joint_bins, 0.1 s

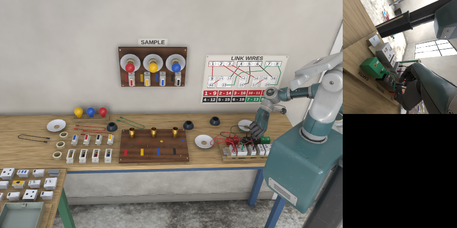R joints 84 78 -111 99 -40 67 26, 400 -259 917, 34 45 -82, -76 64 3, 1, tips 18 35 107, 18 59 108, 7 43 75, -10 41 64, -21 39 59. Torso joints 748. Base. Camera -187 760 1916, 59 -51 -63, -63 -78 3

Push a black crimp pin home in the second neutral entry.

136 117 123 125 118 140 155 3 128 128 128 128 128 128 128 128 128 128 127 128 128 128 128 127 128 128 128
